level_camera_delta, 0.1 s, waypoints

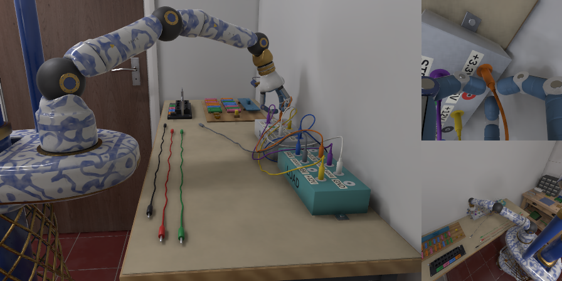R 251 274 1178, 37 93 2, 92 -37 8, 16, tips 0 -16 132, 13 8 133, -14 8 132. Base. Camera 1215, 0 31 95, 100 0 0

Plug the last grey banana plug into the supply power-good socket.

R489486500500499500510t500495500i505503500m495503500 B500499500
